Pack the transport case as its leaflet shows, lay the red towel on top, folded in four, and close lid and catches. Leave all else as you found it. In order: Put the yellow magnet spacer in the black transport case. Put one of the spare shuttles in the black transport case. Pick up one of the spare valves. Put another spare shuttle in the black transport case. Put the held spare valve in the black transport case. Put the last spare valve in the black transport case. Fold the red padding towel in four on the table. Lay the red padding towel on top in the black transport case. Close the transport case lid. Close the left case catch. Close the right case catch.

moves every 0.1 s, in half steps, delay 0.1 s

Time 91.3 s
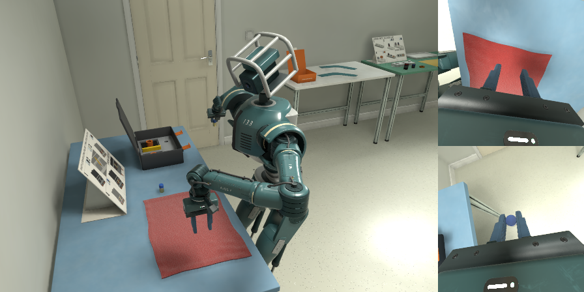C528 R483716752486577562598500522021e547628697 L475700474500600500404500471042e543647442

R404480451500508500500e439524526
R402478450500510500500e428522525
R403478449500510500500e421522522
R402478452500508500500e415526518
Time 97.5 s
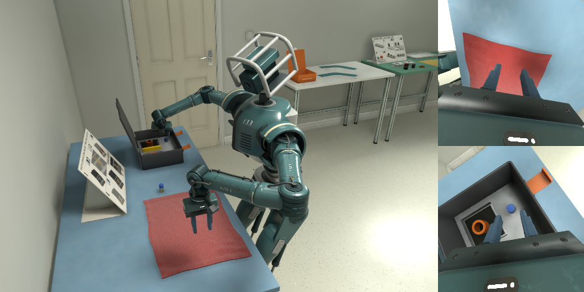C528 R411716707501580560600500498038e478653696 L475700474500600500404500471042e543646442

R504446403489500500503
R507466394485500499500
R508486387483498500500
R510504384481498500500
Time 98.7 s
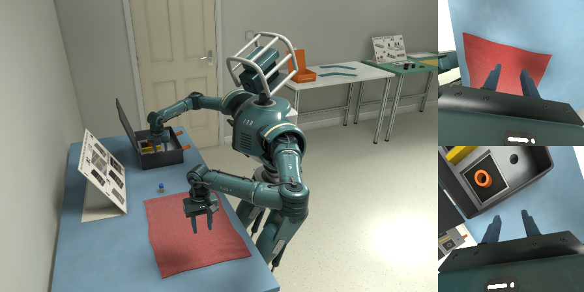C528 R416711638500596528600500500044e461658682 L475700474500600500404500471042e543646442

R512520385478498499500
R512520385481498500500
R512518385481498500503
R510518392481500500500
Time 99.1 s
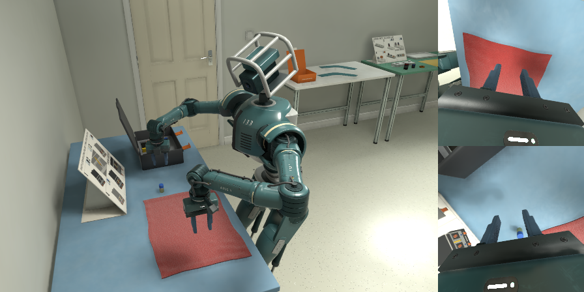C528 R418715613500599514600500502047e453663671 L475700474500600500404500471042e543646442

R510516403481500500500
R509512429487498500500
R505506456491498499500
R502504480496500499500
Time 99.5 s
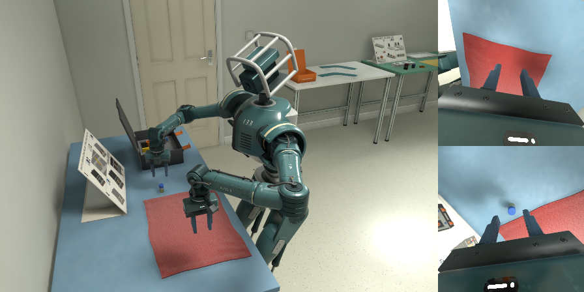C528 R420719593500600502600500502050e448668661 L475700474500600500404500471042e543646442

R500502494
hold
hold
hold
R499514503500500500497
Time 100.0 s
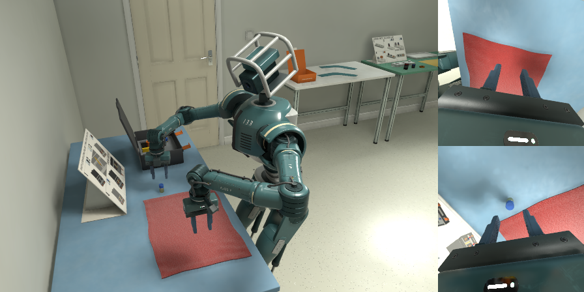C528 R420719590500600500600500502050e448668659 L475700474500600500404500471042e543646442

R499530504500500500492
R498548505
R498556505
R498552505
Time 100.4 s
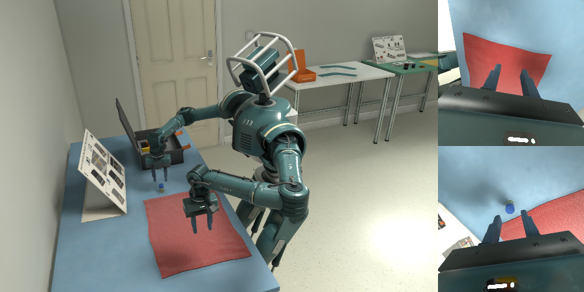C528 R420725591500600500600500502042e449671660 L475700474500600500404500471042e543646442

R499538504
R501520502
R500506500500500500497
hold
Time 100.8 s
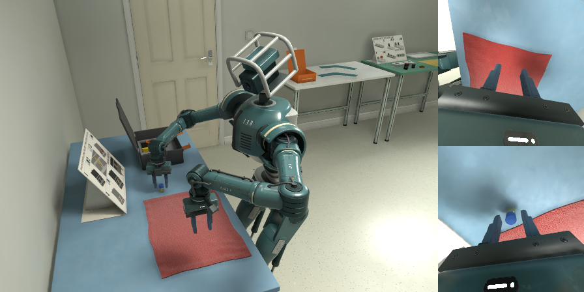C528 R420734592500600500600500502042e450674660 L475700474500600500404500471042e543646442

R500500500500500500460
R500500500500500500461
hold
hold
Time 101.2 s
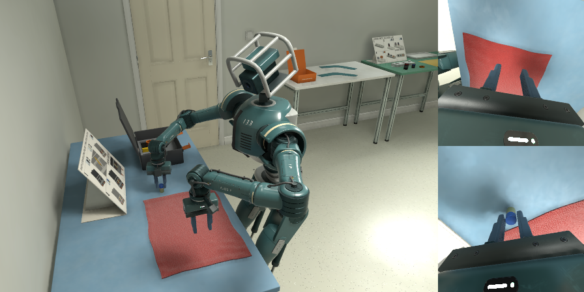C528 R420734592500600500600500502022e450674660 L475700474500600500404500471042e543646442

hold
hold
R500488500
R501472502500502500500
R500446506500504500500
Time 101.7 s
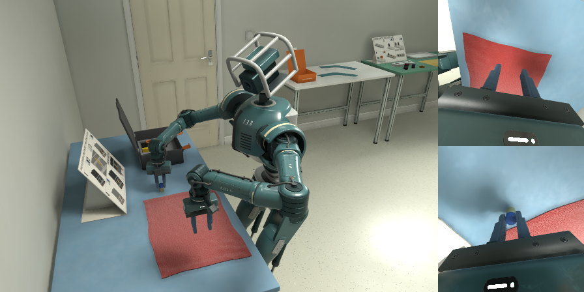C528 R420732592500600500600500502021e450673660 L475700474500600500404500471042e543646442

R500432519500506500500
R501436551500510500500
R504452582500514500500
R503464599500518500500
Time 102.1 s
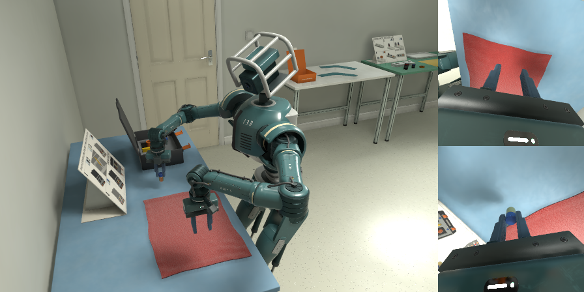C528 R420719599500600500600500496021e451668665 L475700474500600500404500471042e543646442

R505470602499518498500
R504470601499518498500
R504472601500518500500
R503470603502516499500
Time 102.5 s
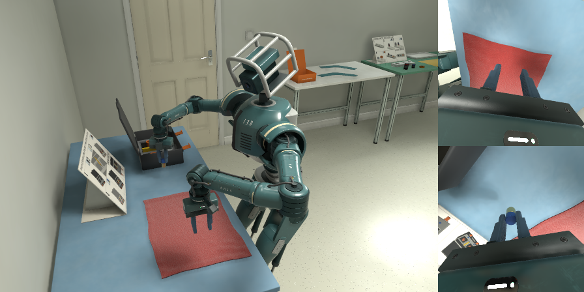C528 R421712621500600499599500483021e461662681 L475700474500600500404500471042e543646442

R503470603502516499500
R502470601500518500500
R504472601500518500500
R505470602500518500500
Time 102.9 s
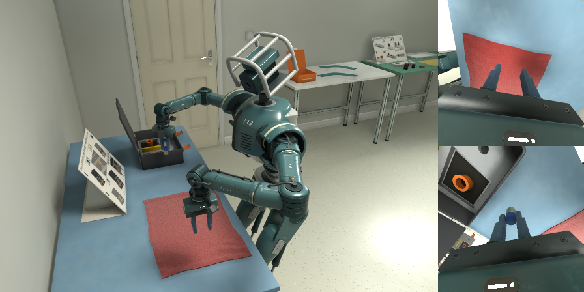C528 R422706642500600499595500470021e474654694 L475700474500600500404500471042e543646442

R504472601502518499500
R502474601502516499500
R503482599500516500500
R503510586500514500500
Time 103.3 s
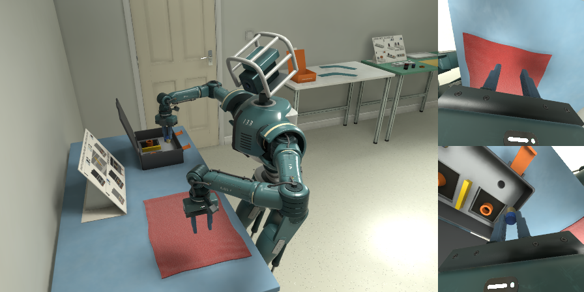C528 R423700664500600500591500459021e487647700 L475700474500600500404500471042e543646442

R503540567500512500500
R500564536
R498574513
R499574503
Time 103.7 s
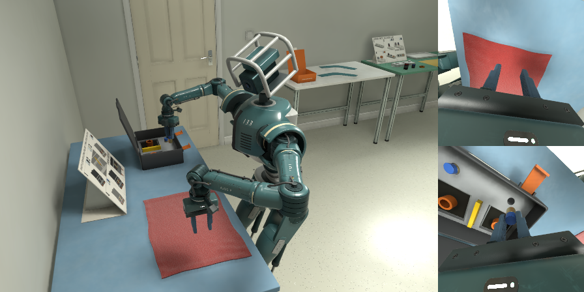C528 R423710676500600499588500453021e493644703 L475700474500600500404500471042e543646442

R500564500
R501544497500502500500
R501526497
R500514500
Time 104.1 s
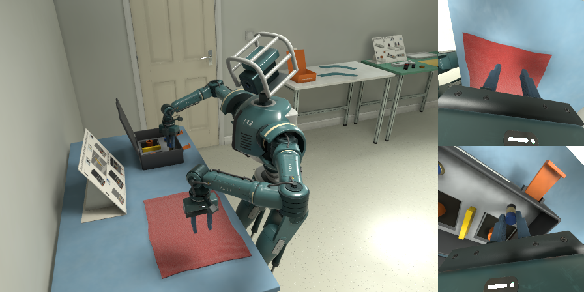C528 R423722676500600499588500452021e491646702 L475700474500600500404500471042e543646442

R500508500
hold
R500500500
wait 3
R500502500
R500504500
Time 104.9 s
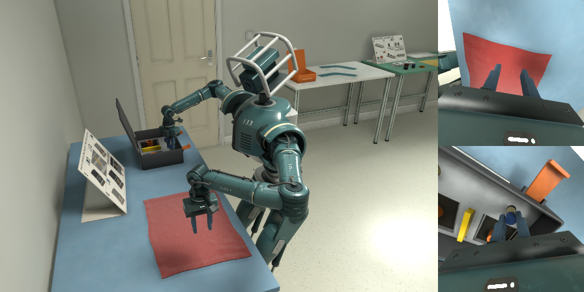C528 R423723676500600499588500452021e490647702 L475700474500600500404500471042e543646442

R500508500
R499510498
R501510497
R502510499
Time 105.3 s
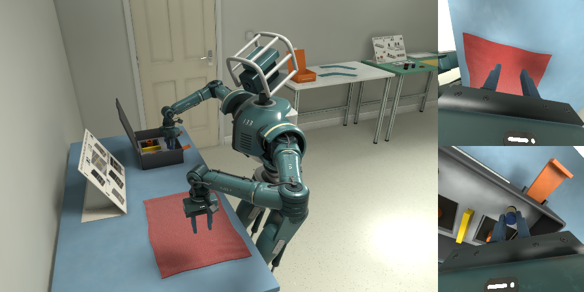C528 R423725676500600499588500452021e490647702 L475700474500600500404500471042e543646442

R500510500
R500510500
R500510500
R500510500
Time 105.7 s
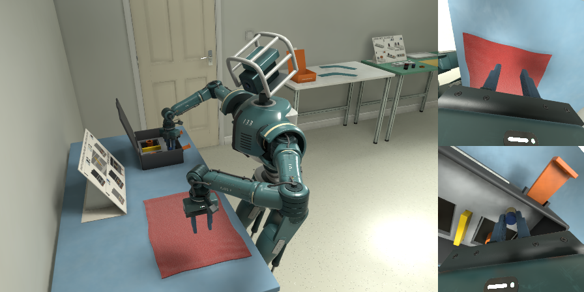C528 R423727676500600499588500452021e489648701 L475700474500600500404500471042e543646442

R500510500
R500510500
R500510500
R500510500
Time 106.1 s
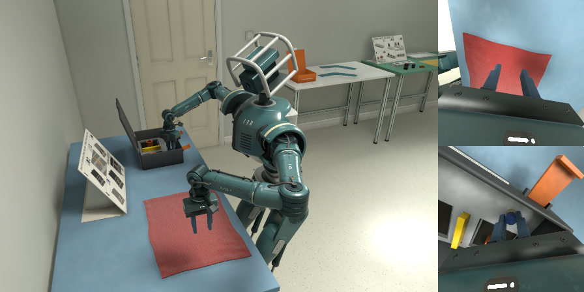C528 R423730676500600499588500452021e489648701 L475700474500600500404500471042e543646442

R500510500
R500510500
R500500500
hold
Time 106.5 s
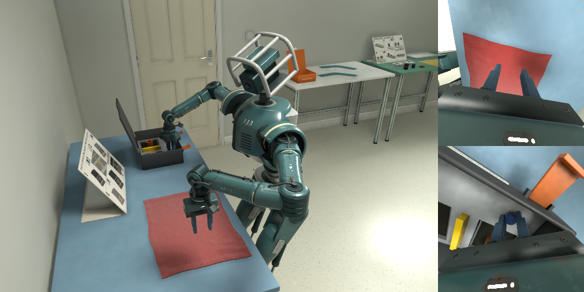C528 R423731676500600500588500452021e488649701 L475700474500600500404500471042e543646442

hold
hold
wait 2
R500500500500500500517
hold
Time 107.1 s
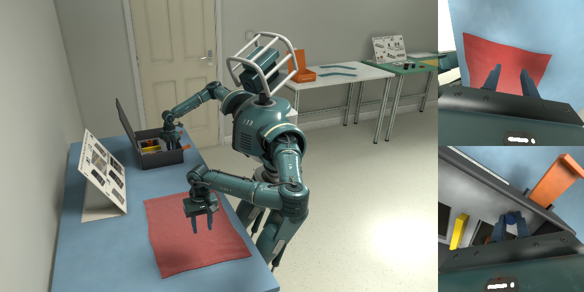C528 R423731676500600499588500452021e488648701 L475700474500600500404500471042e543646442

hold
hold
hold
hold
R500488500500498500500 L500512500
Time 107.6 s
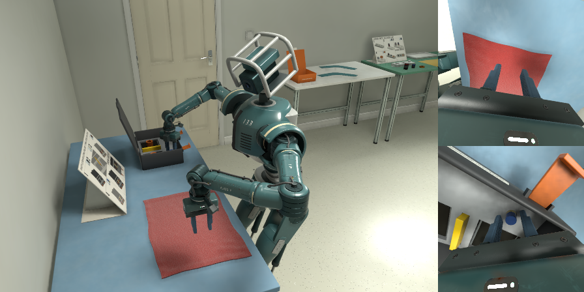C528 R423731676500600499588500452038e488648701 L475700474500600500404500471042e543646442

R500470500 L500528500
R500442500500496500500 L501554502
R501422497500494500500 L499576503
R505412479500490500500 L499586503
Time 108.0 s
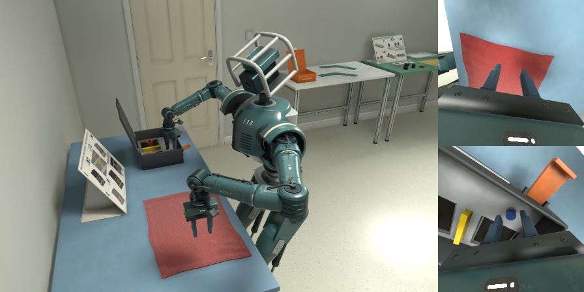C528 R423724676500600499588500453038e490647702 L475706474500600500404500470042e543648442

R511418458502486499500 L498582501500502500500
R515450429502480499500 L500562500
R520488406500476500500 L500540500
R522512395499476498500 L498518501
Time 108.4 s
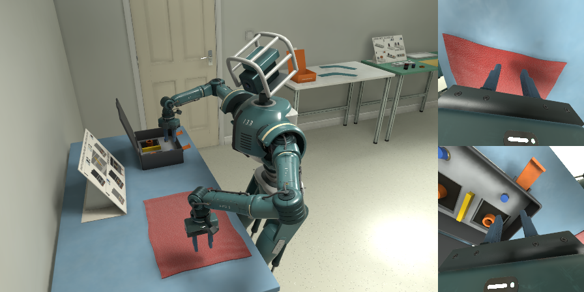C528 R425708667500600500593501463038e491645702 L475722475501600500404501471042e541653443

R522520395500478500500
R522522395500478500500
R524522394500476500500
R524522394499476498500
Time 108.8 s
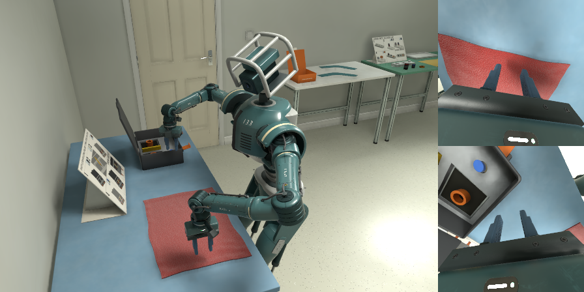C528 R430712645500600500598501479038e482652698 L475725475500600500404500471042e540654443

R523522396499476498500e440542456
R523520396500478500500e436538446
R522520395498478501500
R522520395498476501500
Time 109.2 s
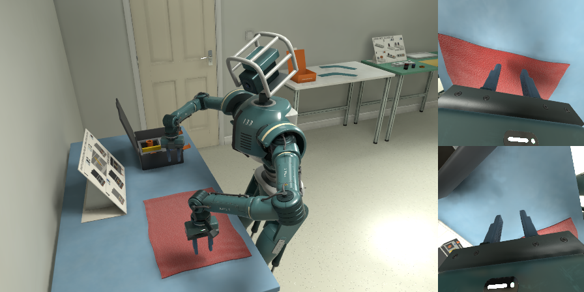C528 R434716622500600501600500497038e468661688 L475725475500600500404500471042e540654443

R523520396500476500500
R524520396500478500500
R523520396500478500503
R520520402500478500500
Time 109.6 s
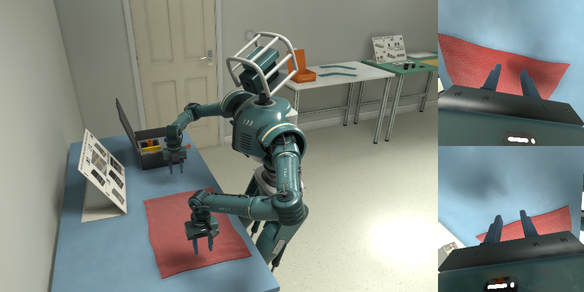C528 R439721600500600500599500514038e456671672 L475725475500600500404500471042e540654443

R518518413500480500500
R513512436498486501500
R509506461498492501500
R504502482
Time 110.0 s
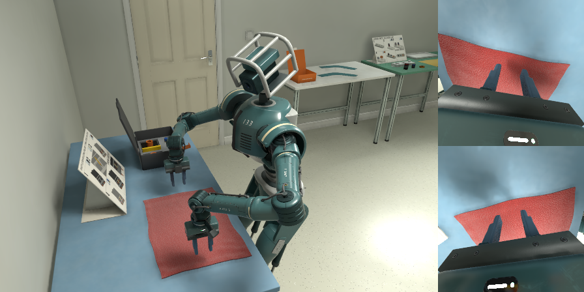C528 R443725582500600501596500527041e449676655 L475725474500600500404500471042e540654443

R501502496500498500500
hold
R500500500
hold
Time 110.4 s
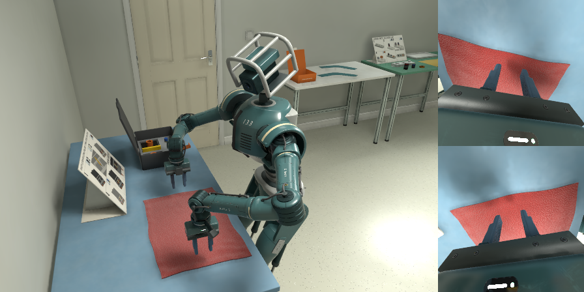C528 R443725579500600500596500529041e449677653 L475725475500600500404500471042e540654443

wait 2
R499514504 L503510503
R500528506 L504524505
R500544506500502500500 L505538507e494508502
R500552506 L504546505e492506501
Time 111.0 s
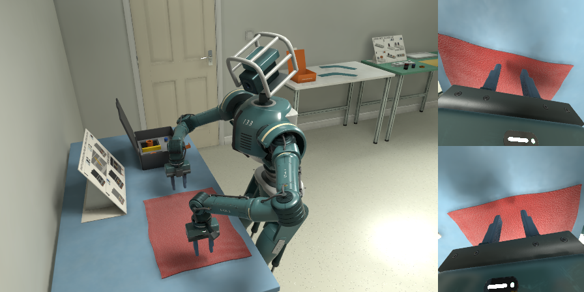C528 R443729580500600500596500529041e449678654 L475728475500600500404500471042e540655443

R499546504 L503544503
R499534503 L500534500
R498516501498500501500 L500518500
R502506499
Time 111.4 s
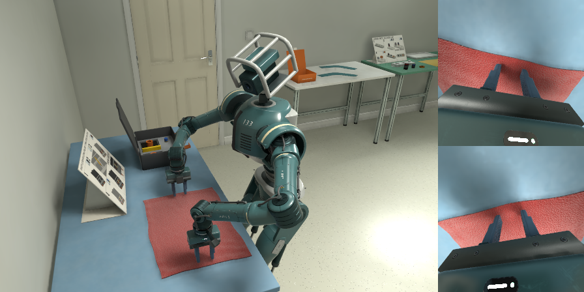C528 R443738581500600500596500528041e451681655 L476736476500600500404500471042e538657443

hold
hold
R500500500
R500504500 L500502500
R500506500 L500504500
